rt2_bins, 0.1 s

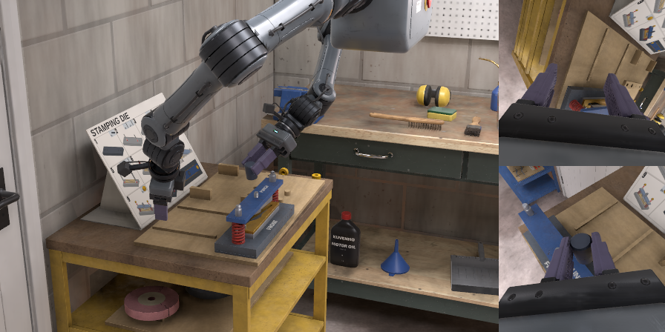R 316 31 1017, 45 67 -58, 87 -49 11, 30. L 413 327 1017, 29 -49 -82, 19 -81 56, 70. Base. Camera -415 1792 1710, 36 -87 -34, -92 -38 -1

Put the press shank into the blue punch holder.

0 123 132 129 140 126 122 254 128 128 128 128 128 128 65 128 128 128
